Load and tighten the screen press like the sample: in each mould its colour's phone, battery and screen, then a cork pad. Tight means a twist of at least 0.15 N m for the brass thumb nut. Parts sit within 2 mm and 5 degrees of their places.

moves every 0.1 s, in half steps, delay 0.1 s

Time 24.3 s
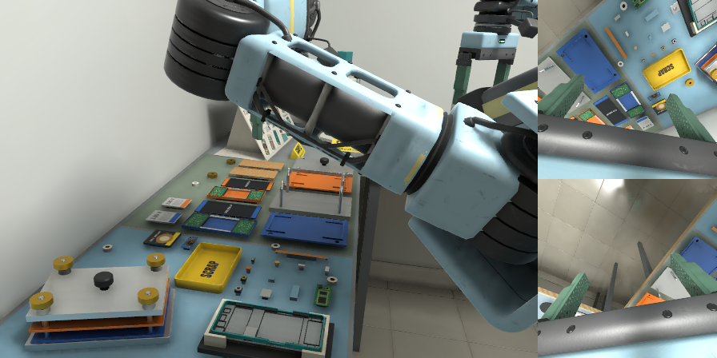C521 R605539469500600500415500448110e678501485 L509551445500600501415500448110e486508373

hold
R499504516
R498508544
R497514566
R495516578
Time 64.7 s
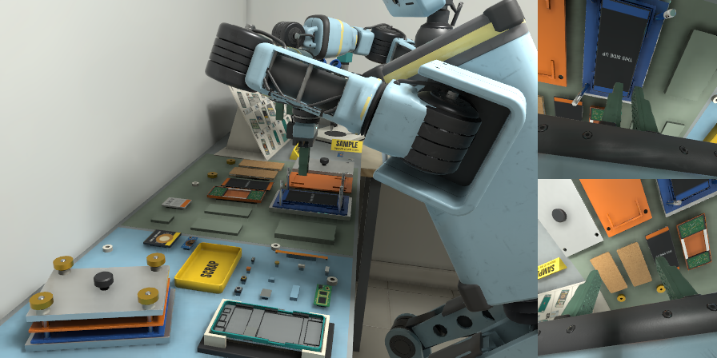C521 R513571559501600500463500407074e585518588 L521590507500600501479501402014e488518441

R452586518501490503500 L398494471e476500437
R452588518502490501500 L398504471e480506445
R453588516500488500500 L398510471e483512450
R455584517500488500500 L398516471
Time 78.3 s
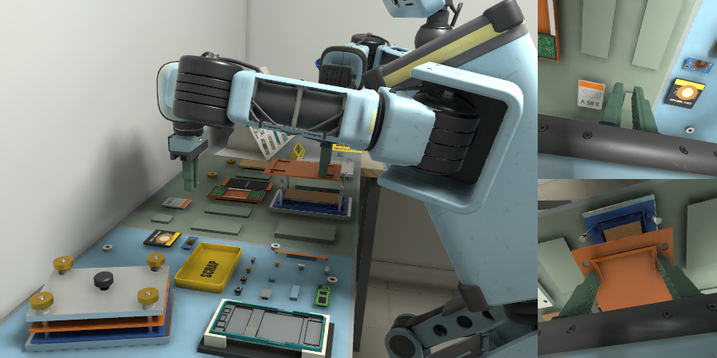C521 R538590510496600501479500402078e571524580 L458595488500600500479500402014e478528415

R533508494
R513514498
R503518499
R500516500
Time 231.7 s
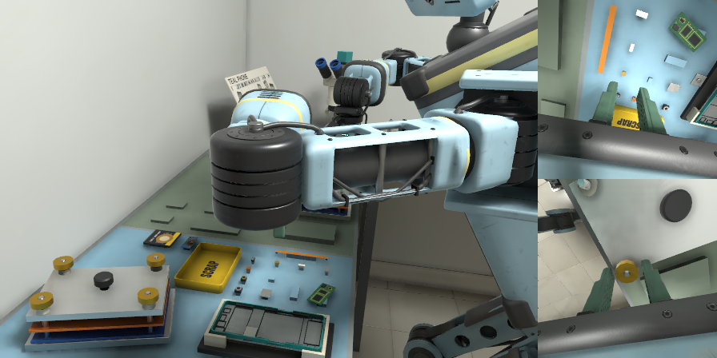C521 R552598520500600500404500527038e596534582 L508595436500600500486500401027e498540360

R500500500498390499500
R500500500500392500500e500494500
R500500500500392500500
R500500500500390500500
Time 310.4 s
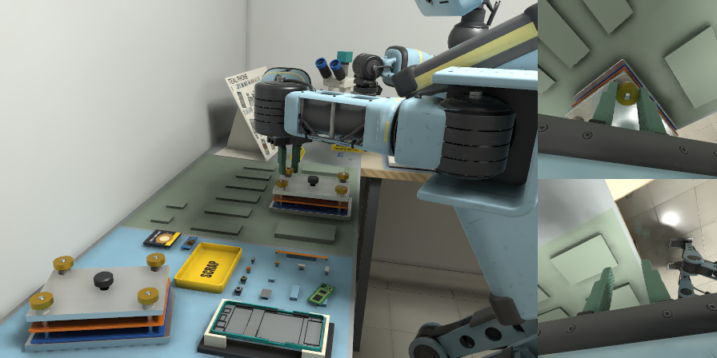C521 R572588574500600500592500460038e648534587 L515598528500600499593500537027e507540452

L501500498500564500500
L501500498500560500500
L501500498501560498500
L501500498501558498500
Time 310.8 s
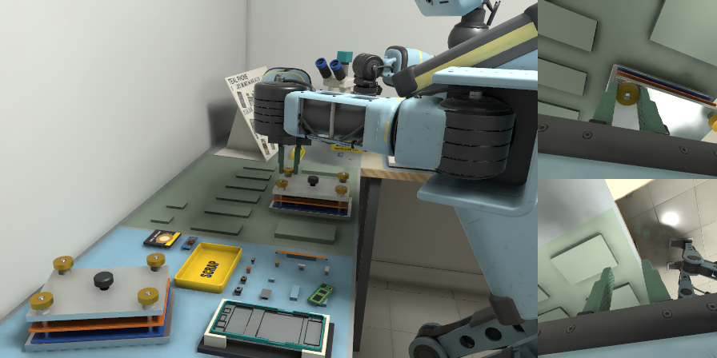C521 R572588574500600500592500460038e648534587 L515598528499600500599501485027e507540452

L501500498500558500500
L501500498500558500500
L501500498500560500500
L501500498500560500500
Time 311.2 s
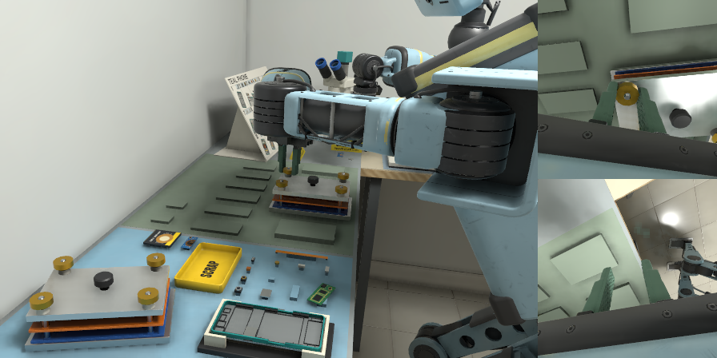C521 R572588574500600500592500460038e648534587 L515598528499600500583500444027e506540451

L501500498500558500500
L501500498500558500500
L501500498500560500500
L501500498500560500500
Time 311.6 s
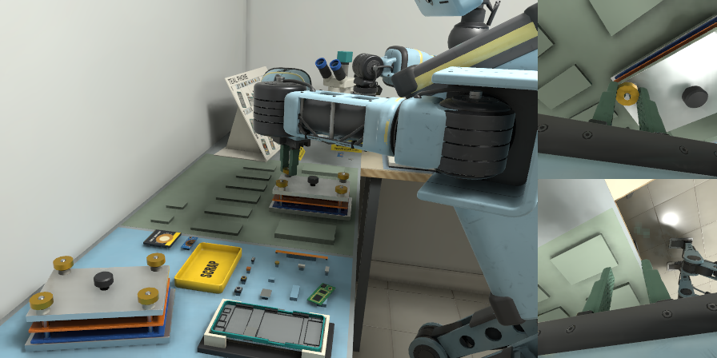C521 R572588574500600500592500460038e648534587 L515598528499600500551500414027e506540451

L501500498501558498500
L500500500500492500500
hold
hold
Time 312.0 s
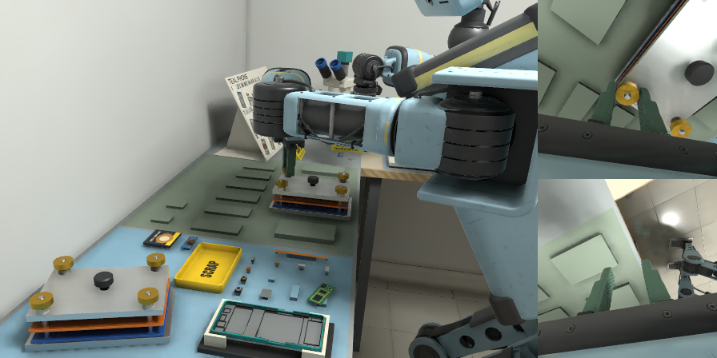C521 R572588574500600500592500460038e648534587 L515598527499600500529500404028e506541451

L500500500500502500500
hold
L500500500500504500500
L500500500500520500500
L500500500500538500500
L500500500500548500500
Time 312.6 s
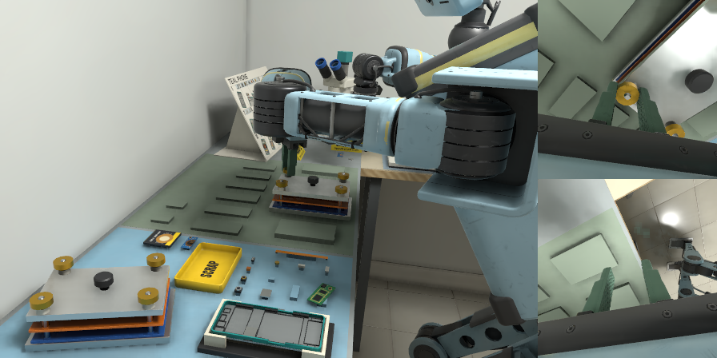C521 R572588574500600500592500460038e648534587 L515598528499600500530500405028e506540451

L500500500500546500500
L500500500500530500500
hold
hold
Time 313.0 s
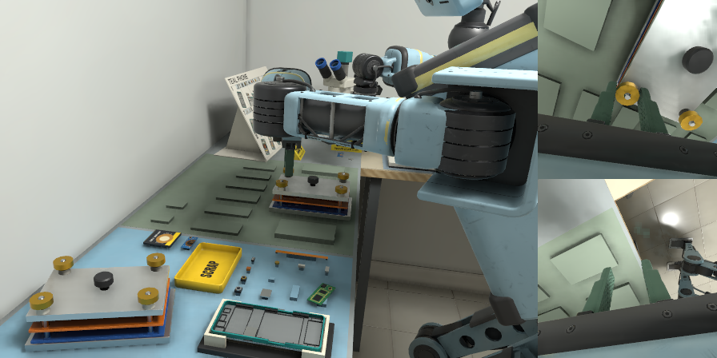C521 R572588574500600500592500460038e648534587 L515598528499600500501500400029e506540451

L500500500500502500510
L500500500500502500509
hold
hold
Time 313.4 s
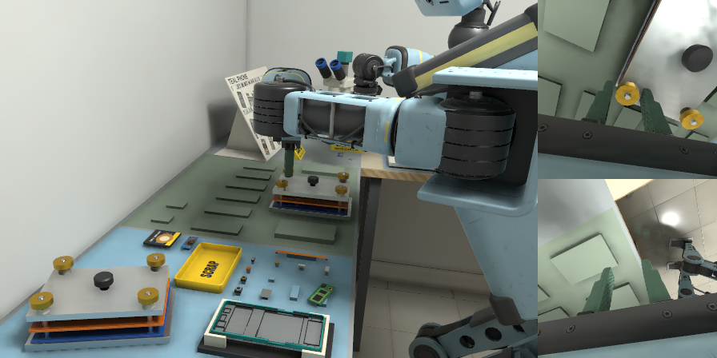C521 R572588574500600500592500460038e648534587 L515598528499600500500500400038e506540451

hold
hold
L500472494
L497446489500494500506
L496454486500460500500
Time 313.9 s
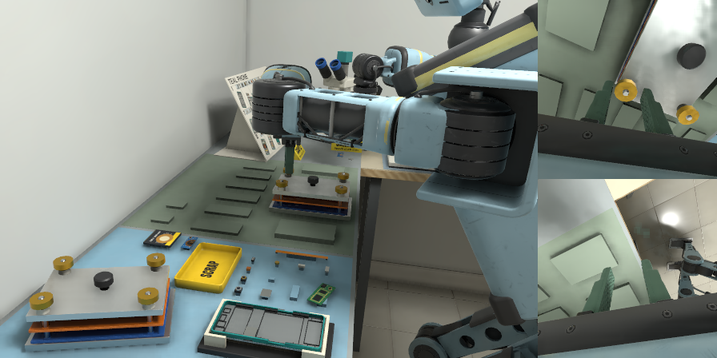C521 R572588574500600500592500460038e648534587 L515594527499600500500500400038e506539451

L497478484500424500500
L497490484498408499500
L495494484498402499500
L495496482500400500500
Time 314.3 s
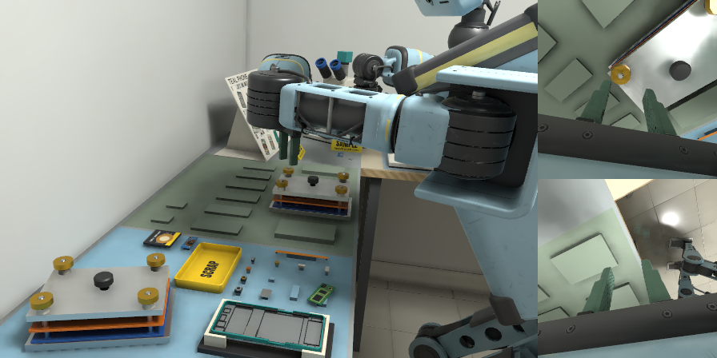C521 R572588574500600500592500460038e648534587 L514589523499600500554500416044e504536448

L496496480500400500500
L495498477500400500500
L495500477500400500500
L497500478500400500500
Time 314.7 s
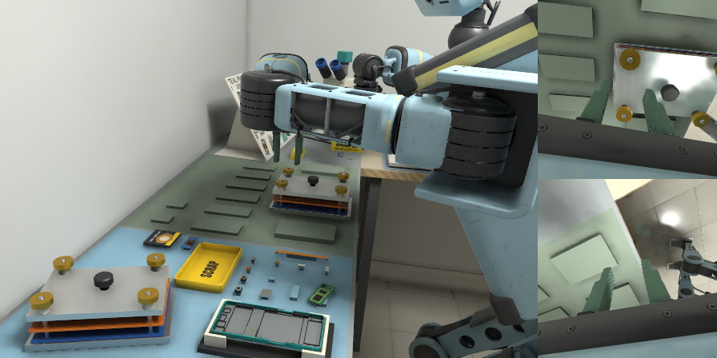C521 R572588574500600500592500460038e648534587 L513588519500600500597500476044e501535444

L497500478500400500500
L495500477498400499500e488492479
L495500477498402499500
L495498477500400500500
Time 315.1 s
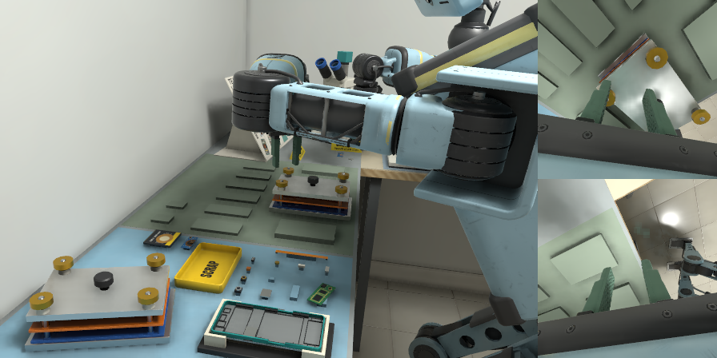C521 R572588574500600500592500460038e648534587 L513588514500600500587500549044e498535439

L497498478499400502500
L495498477499400502500
L495500477498402499500
L495500477498400499500
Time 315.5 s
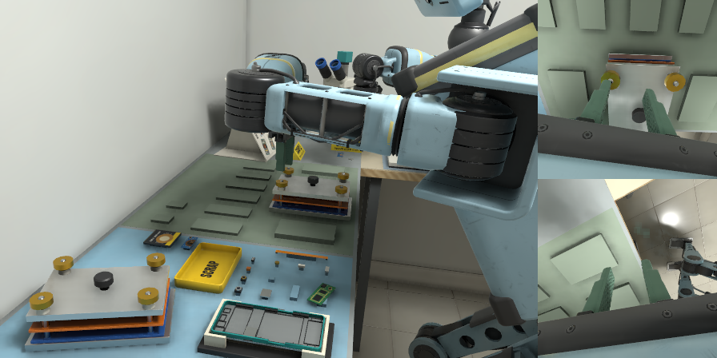C521 R572588574500600500592500460038e648534587 L512588509500600500530500596044e495534434

L496500480500402500500
L495500482500414500500
L497500484500428500500
L497500489498448499500
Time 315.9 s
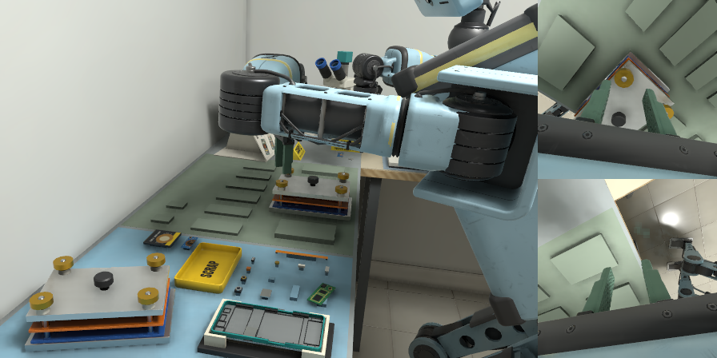C521 R572588574500600500592500460038e648534587 L511588504500600500462500593044e493534430

L498498493498468499500
L499500496500486500500
L501500498
hold
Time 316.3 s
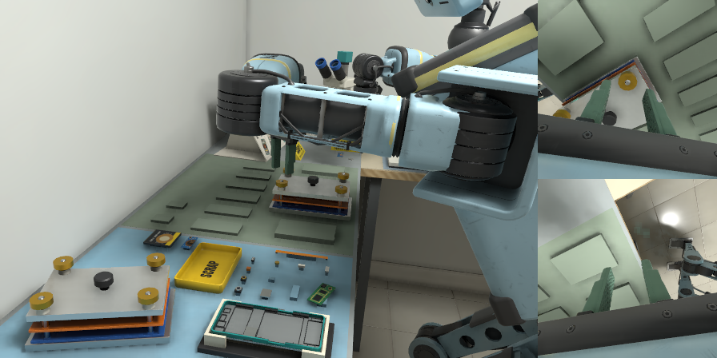C521 R572588574500600500592500460038e648534587 L510588503500600500444500583044e492534428

hold
L499524502
L501546503e502516507
L502546501
L500532500
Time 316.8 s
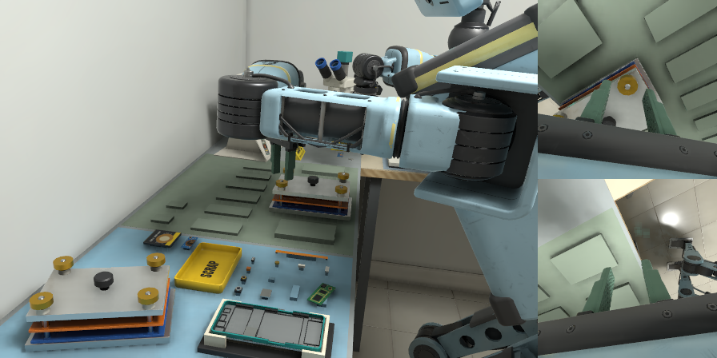C521 R572588574500600500592500460038e648534587 L510593503500600500444500583044e492536429

L500518500
L500506500
hold
L501500498500500500472
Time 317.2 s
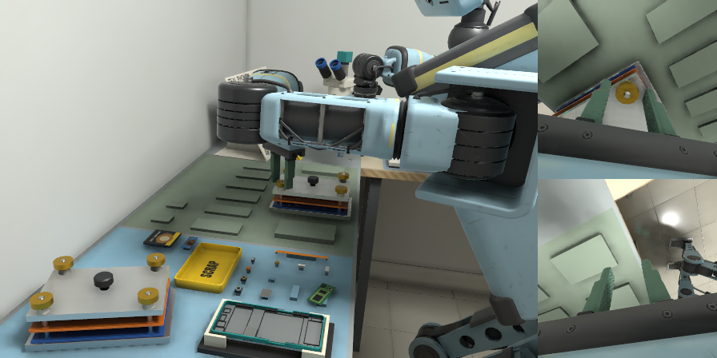C521 R572588574500600500592500460038e648534587 L510597503500600500444500583044e492538429

hold
hold
hold
hold
hold
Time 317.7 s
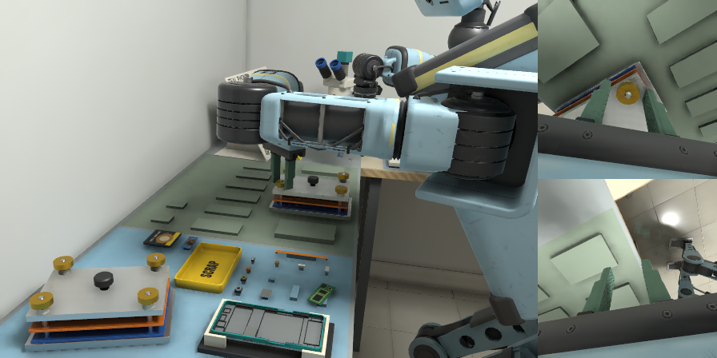C521 R572588574500600500592500460038e648534587 L510597503500600500444500583044e492538428

hold
hold
L500500500500506500500
L500500500500546500500
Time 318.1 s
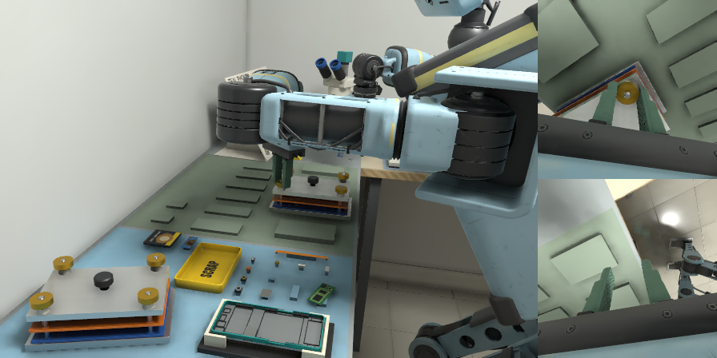C521 R572588574500600500592500460038e648534587 L510597503500600500444500583027e492538428

L500500500500588500500
L500500500500606500500
L500500500500608500500
L500500500500610500500
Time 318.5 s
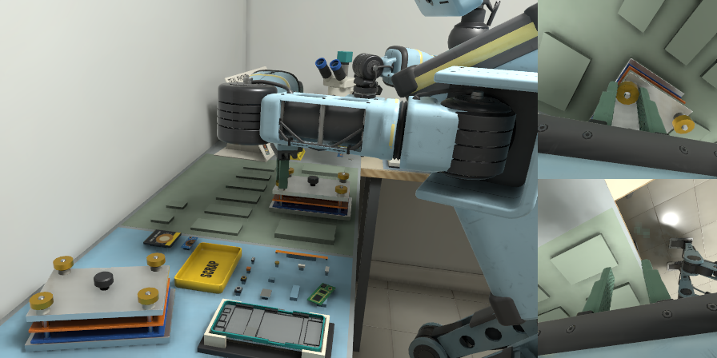C521 R572588574500600500592500460038e648534587 L510597503500600500495500600027e492538429

L500500500500610500500
L500500500503610499500e499494497
L500500500503610499500
L500500500503610499500
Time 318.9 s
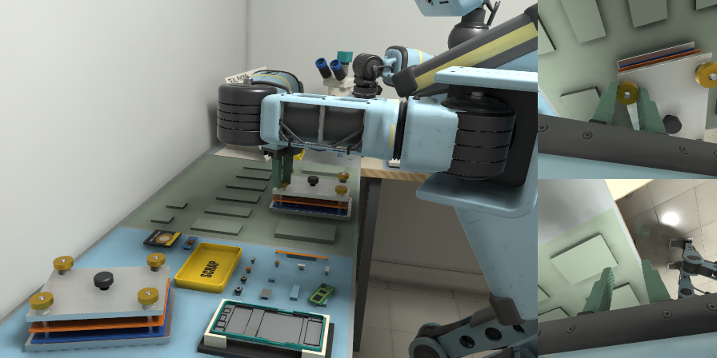C521 R572588574500600500592500460038e648534587 L510597503500600500571500571027e492538429

L500500500501606498500
L500500500501588498500
L500500500501570498500
L500500500501560498500
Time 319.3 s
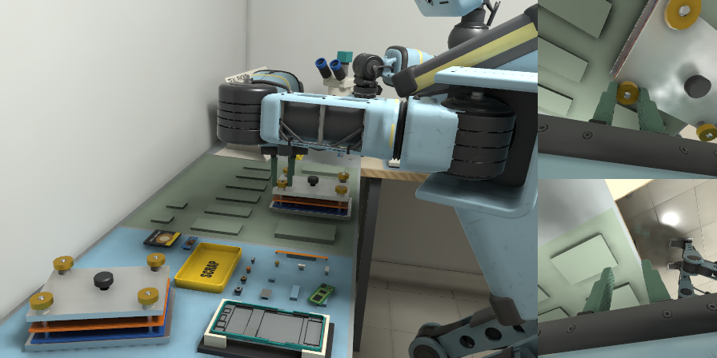C521 R572588574500600500592500460038e648534587 L510598503500600500600500502027e493538429

L500500500501558498500
L502500501501558498500
L502500501501558498500
L500500500501560498500
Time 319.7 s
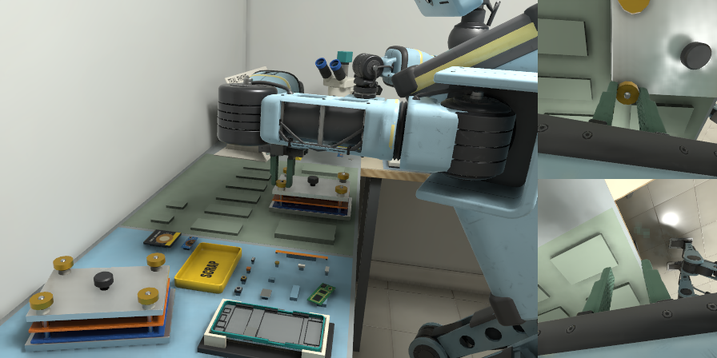C521 R572588574500600500592500460038e648534587 L510598503499600500591500458027e493539429

L500500500501560498500e500494500
L500500500501558498500
L500500500501558498500
L500500500501558498500
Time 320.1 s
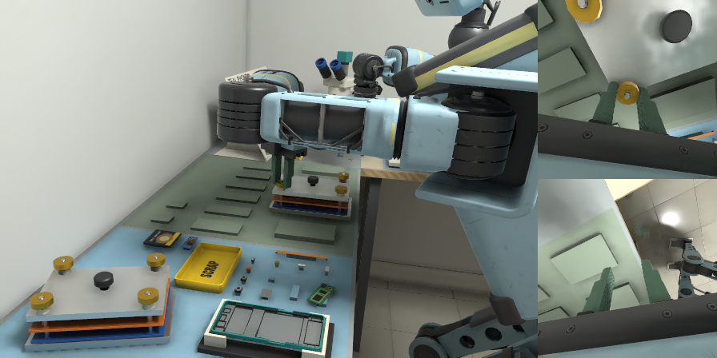C521 R572588574500600500592500460038e648534587 L510598503499600500560500420027e493538429

L500500500501558498500
L500500500501558498500
L500500500501558498500
L500500500500560500500
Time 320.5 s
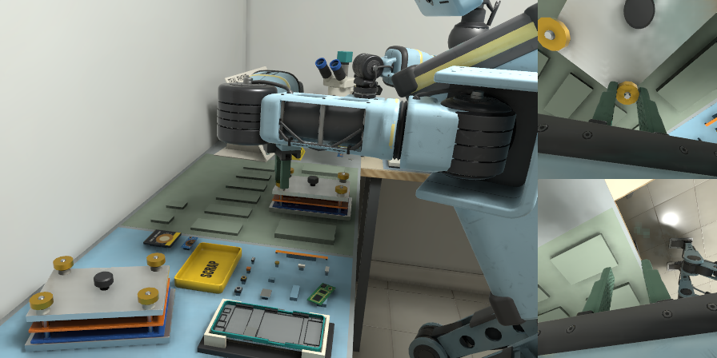C521 R572588574500600500592500460038e648534587 L510598503500600500525500403027e492538429

L500500500500560500500
L500500500500558500500
L500500500500558500500
L500500500501558498500
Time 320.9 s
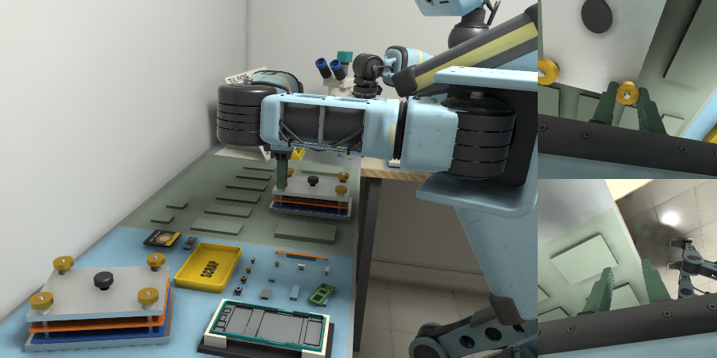C521 R572588574500600500592500460038e648534587 L510598503500600500475500403027e492539429

L500498500501556498500
L500498500500542500500
L502498501500528500500
L500498500500522500500
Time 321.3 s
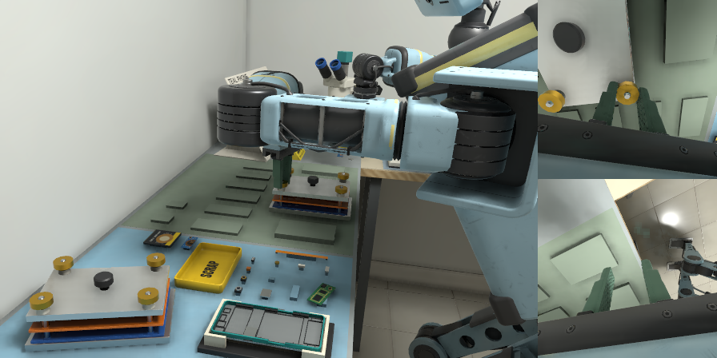C521 R572588574500600500592500460038e648534587 L510598503500600500445500417027e492539429

L500498500500520500500e500492500
L500498500500520500500
L500498500500520500500
L500498500500520500500
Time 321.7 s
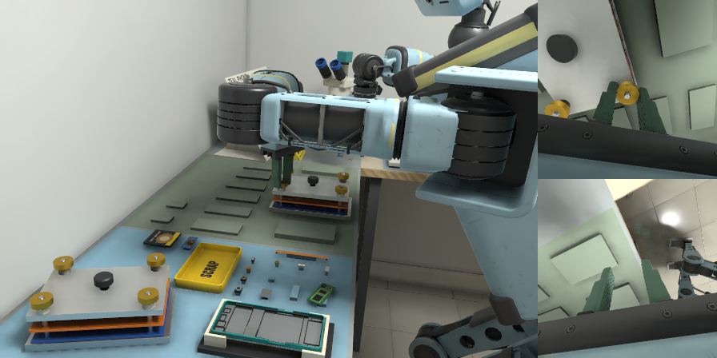C521 R572588574500600500592500460038e648534587 L510598503500600500433500426027e493538429

L500498500500520500500
L500498500500520500500
L500498500500520500500
L500498500500520500500
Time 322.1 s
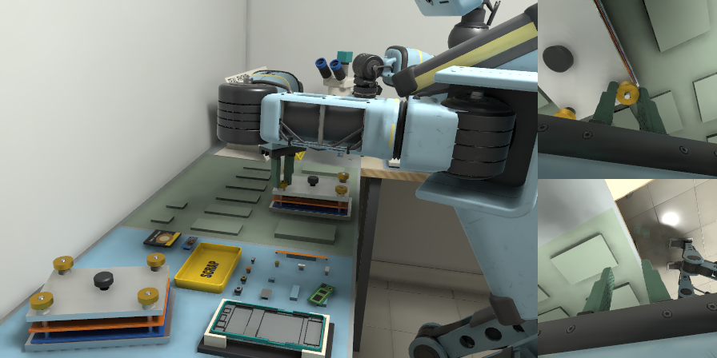C521 R572588574500600500592500460038e648534587 L510598503500600500422500437027e493538429

L500498500500522500500
L500498500501536498500
L500498500501550498500
L500498500503556499500
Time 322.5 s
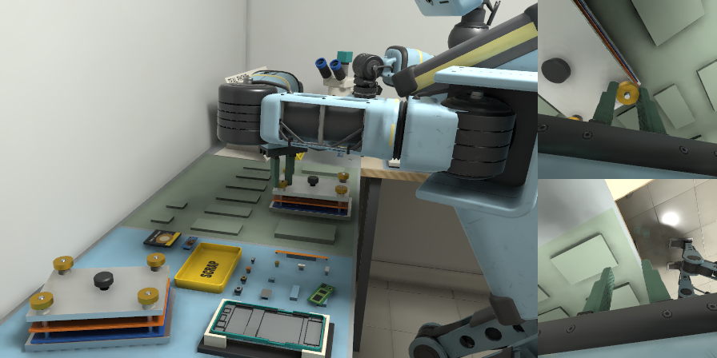C521 R572588574500600500592500460038e648534587 L510598503500600499409500458027e493539429

L500498500503558499500
L500498500500560500500
L500498500500556500500
L500498500500534500500
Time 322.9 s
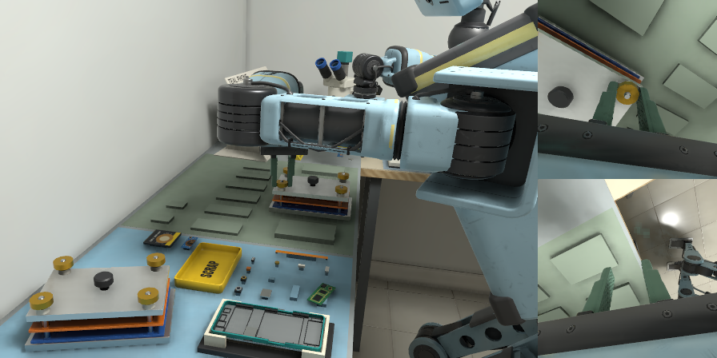C521 R572588574500600500592500460038e648534587 L510598503500600500400500496027e493539429

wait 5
L500496500
hold
hold
L500496500500500500511
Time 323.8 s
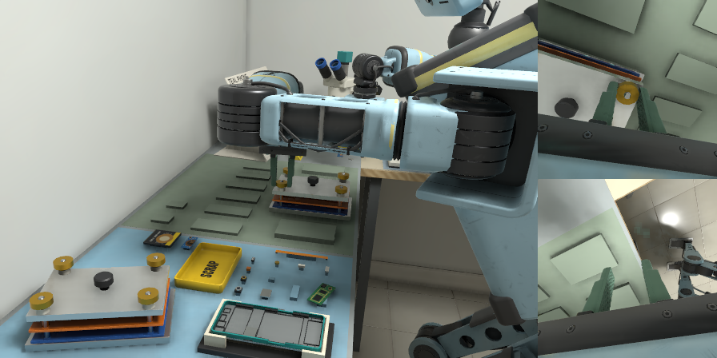C521 R572588574500600500592500460038e648534587 L510598503500600500401500510027e493539429

hold
hold
hold
L500502500500478500500
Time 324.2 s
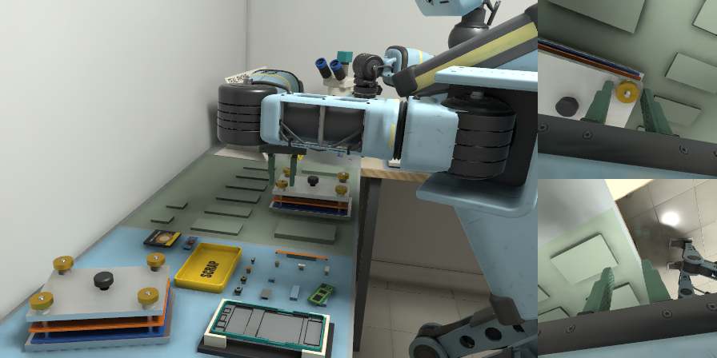C521 R572588574500600500592500460038e648534587 L510597503500600500401500510038e493539429

L502502501500438500500e500494500
L502500501500408500500
L501500498500400500500
L501500498498400499500
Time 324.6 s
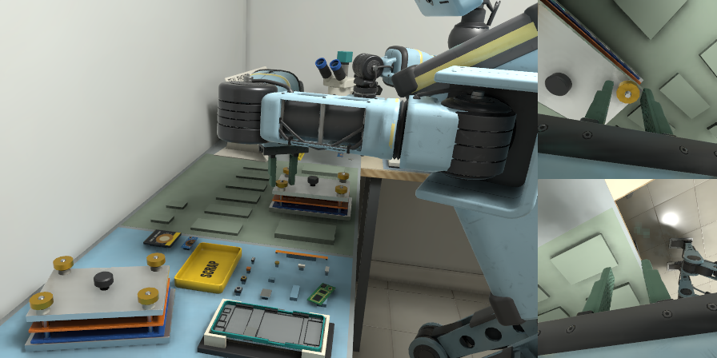C521 R572588574500600500592500460038e648534587 L511597503500600500408500461038e493538429

L500500500498400499500
L500500500500400500500
L500500500500398500500
L500500500500398500500e500494500
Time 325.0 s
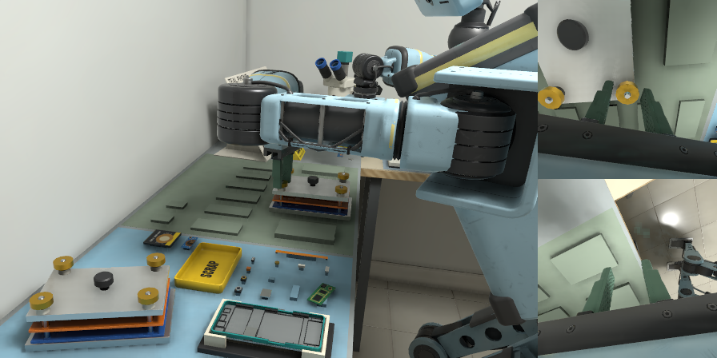C521 R572588574500600500592500460038e648534587 L510597503500600500470500405038e492539429

L500500500500400500500
L500500500500400500500
L500500500498400499500
L500500500498422499500
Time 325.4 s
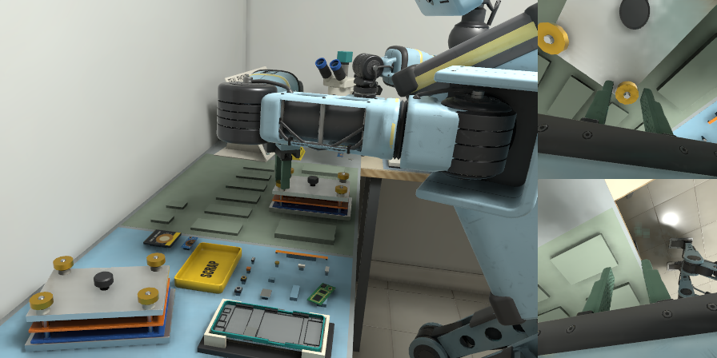C521 R572588574500600500592500460038e648534587 L510597503501600500544500410038e492538429

L500500500499462502500
hold
L500500500500500500500
L500500500500500500478
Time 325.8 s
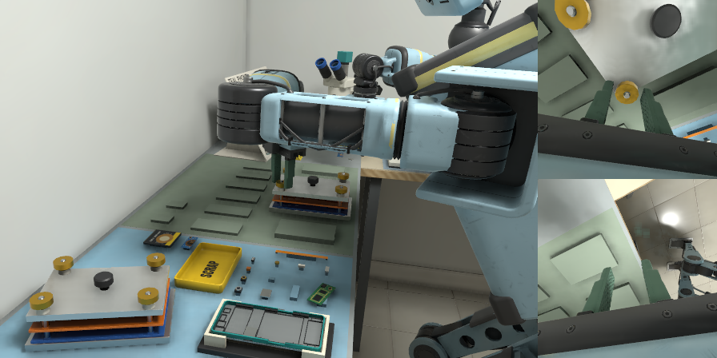C521 R572588574500600500592500460038e648534587 L511597503500600500558500419038e492538429

hold
hold
hold
L500500500500514500500
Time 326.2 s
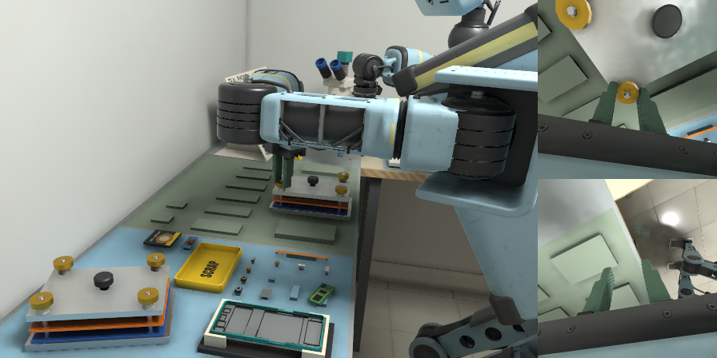C521 R572588574500600500592500460038e648534587 L510597503500600500559500419027e492538429

L500500500500536500500
L500500500501550498500
L500500500501556498500
L500500500500556500500
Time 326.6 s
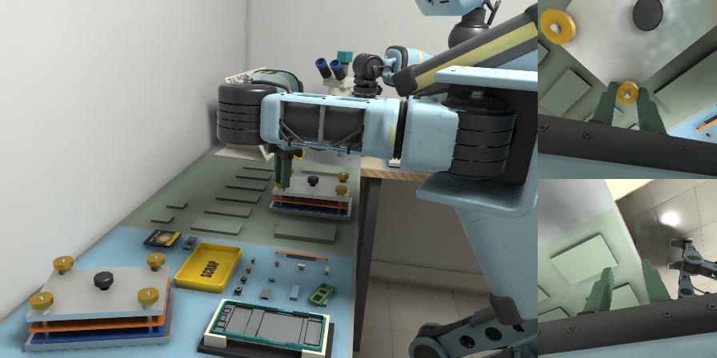C521 R572588574500600500592500460038e648534587 L510597503500600500534500406027e492538429

L500500500500500500500
hold
hold
hold
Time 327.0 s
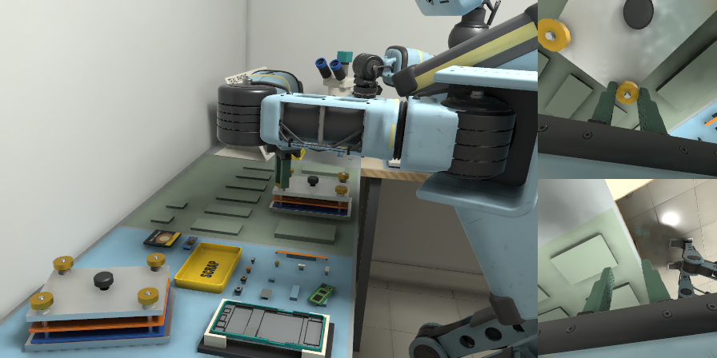C521 R572588574500600500592500460038e648534587 L510597503500600500529500404028e492539429

hold
L500500500500504500500
L500500500500520500500
L500500500500536500500
L500500500500546500500
L500500500500546500500
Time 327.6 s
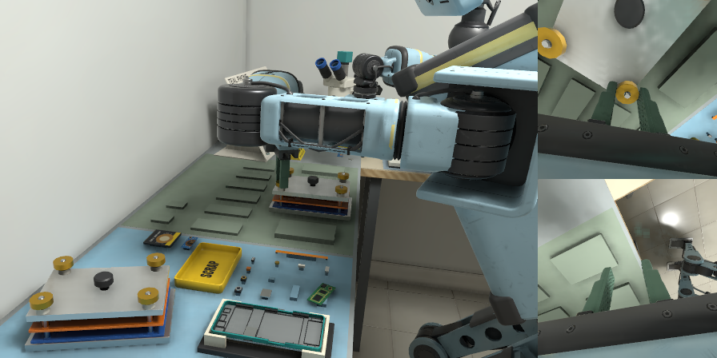C521 R572588574500600500592500460038e648534587 L510597503500600500517500401029e492539429

L500500500500528500500
hold
hold
hold
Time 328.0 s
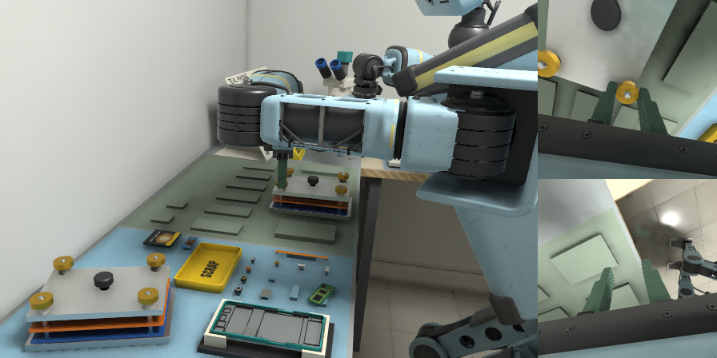C521 R572588574500600500592500460038e648534587 L510597503500600500496500400029e492539429

hold
hold
L500502500
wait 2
L500502500500524500500
L500502500500544500500
L502502501500532500500
L500502500500512500500
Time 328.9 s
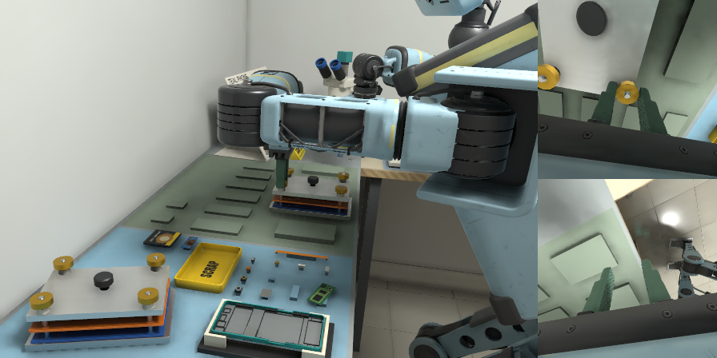C521 R572588574500600500592500460038e648534587 L510597503500600500476500403028e493539429

hold
hold
L500502500500522500500
L500502500501542498500
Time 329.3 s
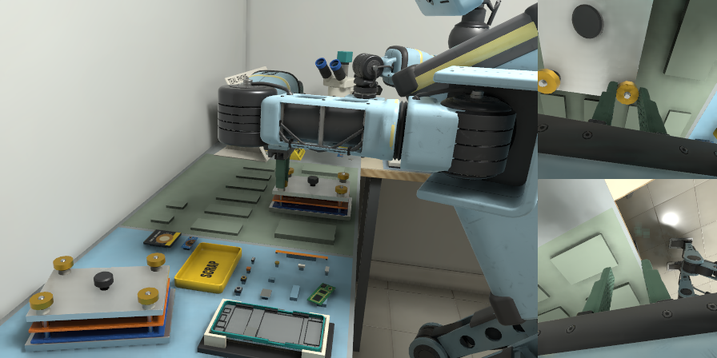C521 R572588574500600500592500460038e648534587 L510597503500600500472500404027e493539429

L500502500500530500500
L500500500500514500500
hold
hold
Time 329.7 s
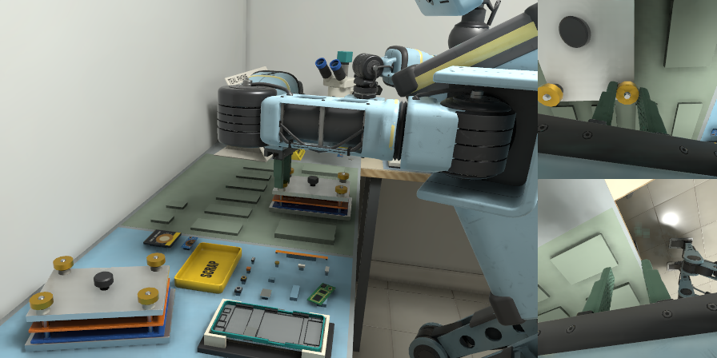C521 R572588574500600500592500460038e648534587 L510597503501600500455500410028e493539429

L500500500500502500510
hold
hold
hold
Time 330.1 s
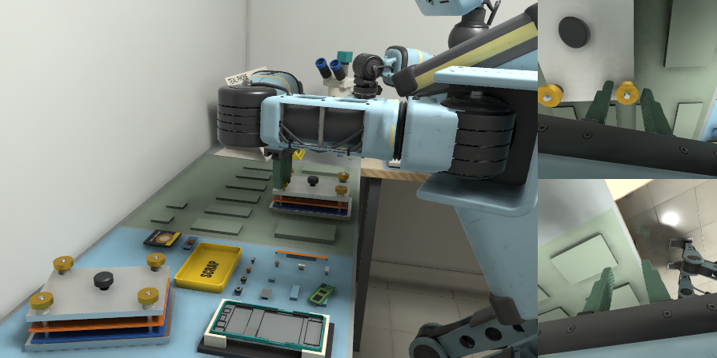C521 R572588574500600500592500460038e648534587 L510597503501600500455500411038e493539429

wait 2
L506472500500498500500
L513448498500490500506
L518456495500454500500e501470503
L520480496500416500500e501480503
